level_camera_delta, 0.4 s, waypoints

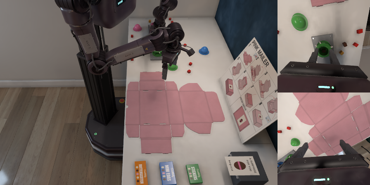R 147 715 774, 0 100 0, -50 0 -87, 110. L 116 810 1103, 0 100 0, -97 0 22, 36. Base. Camera 1698, 0 75 66, 100 1 0

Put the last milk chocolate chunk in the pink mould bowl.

R498499501500500500500 L499499500500500500500 B436517442
